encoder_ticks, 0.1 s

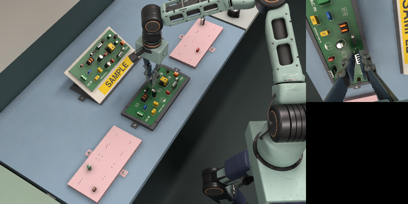R joints -90 -58 -105 100 -59 71 -55, 404 -333 65, 0 0 -100, 83 -56 1, 13. Torso joints 330. Base. Camera 432 569 1158, -2 -59 -81, -100 4 0
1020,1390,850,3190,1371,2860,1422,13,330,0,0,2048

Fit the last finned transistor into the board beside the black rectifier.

1017,1385,843,3191,1365,2853,1425,7,330,0,0,2048
